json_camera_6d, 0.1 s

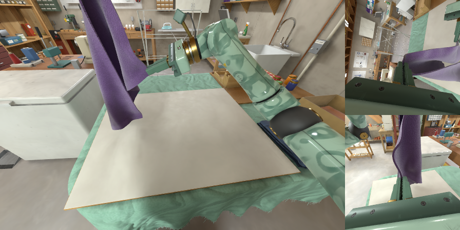R -69 -144 376, -91 26 31, -2 -79 61, 3. L -202 -320 244, 24 -23 94, 0 97 24, 4. Base. Head 0 42. Camera 1301, 0 -74 -67
{"right": {"position": [-0.069, -0.144, 0.376], "rotation": [-0.406, -0.555, -0.726, -0.016, -0.790, 0.613], "gripper": 0.003}, "left": {"position": [-0.202, -0.320, 0.244], "rotation": [0.972, 0.051, -0.230, 0.004, 0.972, 0.236], "gripper": 0.004}, "base": [0.000, 0.000, 0.000], "head": [-0.001, 0.732]}

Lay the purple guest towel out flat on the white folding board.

{"right": {"position": [-0.054, -0.153, 0.374], "rotation": [-0.467, -0.501, -0.728, -0.030, -0.814, 0.580], "gripper": 0.005}, "left": {"position": [-0.204, -0.319, 0.246], "rotation": [0.971, 0.044, -0.233, 0.011, 0.973, 0.230], "gripper": 0.000}, "base": [0.000, 0.000, 0.000], "head": [-0.001, 0.732]}
